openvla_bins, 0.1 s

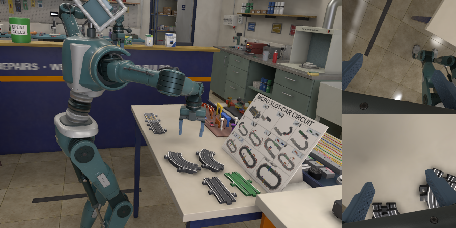R 90 87 1351, -7 94 33, 99 10 -6, 82. L -334 -394 1882, -6 94 33, 50 31 -81, 110. Base. Camera 581, 6 -94 -33

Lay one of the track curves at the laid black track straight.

138 135 114 127 133 130 191 128 128 128 128 128 128 255 128 128 128
